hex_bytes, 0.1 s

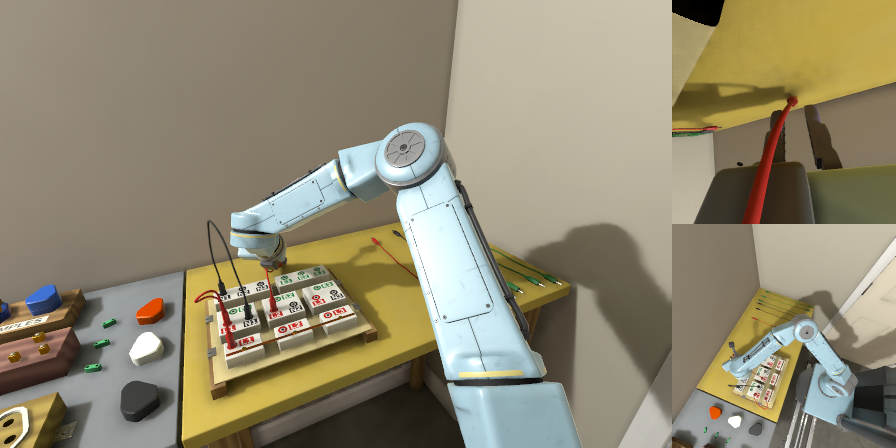R -152 393 668, 9 75 66, -99 0 14, 22. Camera 426, -2 41 91, 100 4 0

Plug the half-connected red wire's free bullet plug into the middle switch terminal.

8238098397F480A7FDBBE
